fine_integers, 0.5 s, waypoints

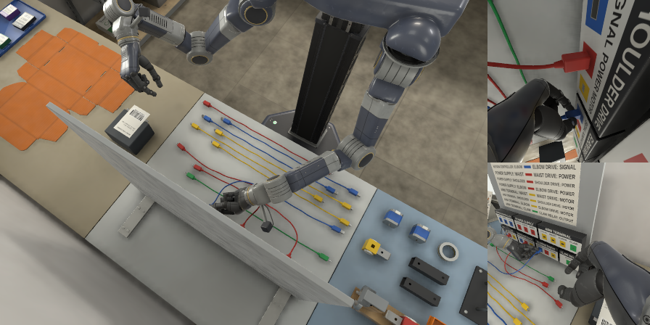R 414 -366 273, -1 62 -79, 96 23 17, 12, tips 15 28 125, 15 66 126, 6 44 74, -10 40 66, -22 39 60. L 597 -62 75, 57 -82 -3, 2 -3 100, 0, tips 15 -38 123, 18 -61 125, 7 -45 62, -10 -43 56, -22 -42 51. Base. Camera 739 180 1056, -31 -23 -92, -54 84 -3
41381,-36596,27266,-15767,-21226,-7250,1207,1474,2759,12468,1549,6572,12574,636,4360,7395,-1008,4035,6618,-2162,3938,5963,59734,-6247,7455,15462,4868,4758,0,1457,-3840,12293,1815,-6143,12530,666,-4480,6238,-997,-4295,5614,-2174,-4192,5131,0,0,0

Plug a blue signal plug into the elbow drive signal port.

41417,-36591,27239,-15769,-21225,-7244,1199,1463,2764,12469,1540,6548,12572,625,4374,7360,-1009,4034,6625,-2155,3948,5940,59539,-5845,7342,15437,4864,4837,529,1271,-3545,12204,1495,-6524,12524,664,-4483,6231,-1056,-4305,5599,-2194,-4189,5166,-13,1,1
